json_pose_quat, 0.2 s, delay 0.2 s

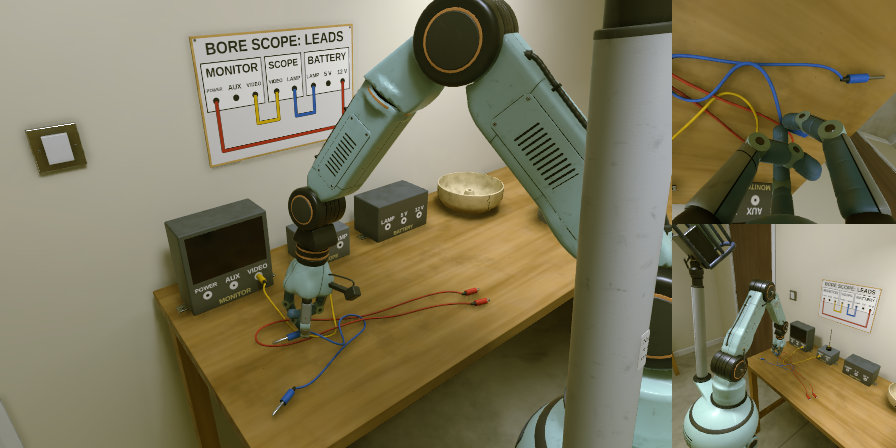R 428 214 60, 3 15 -99, 9 98 16, 13, tips 0 28 100, 10 1 144, -6 -1 142. Base. Camera -180 545 629, 74 -50 -45, -57 -82 -3
{"arm": {"position": [0.428, 0.214, 0.060], "rotation": [0.013, 0.047, 0.996, 0.078], "gripper": 0.013, "thumb": [0.000, 0.028, 0.100], "index": [0.010, 0.001, 0.144], "middle": [-0.006, -0.001, 0.142]}, "base": [0.000, 0.000, 0.000]}

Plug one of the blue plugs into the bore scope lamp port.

{"arm": {"position": [0.450, 0.165, 0.063], "rotation": [0.030, 0.196, 0.977, 0.071], "gripper": 0.011, "thumb": [0.000, 0.028, 0.101], "index": [-0.002, 0.000, 0.139], "middle": [0.009, -0.004, 0.132]}}
